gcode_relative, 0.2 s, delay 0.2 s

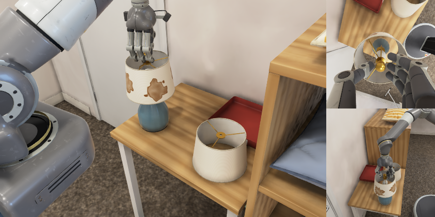R 660 151 337, 0 0 -100, -98 -22 0, 36, tips 0 -31 176, 30 27 178, 0 29 179, -30 27 178. Camera -105 -438 786, 66 46 -59, 53 -85 -7

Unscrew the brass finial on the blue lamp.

G91 G1 X-0.2 Y0.3 Z-0.4 A0.0 B0.1 C-23.5 S35.9
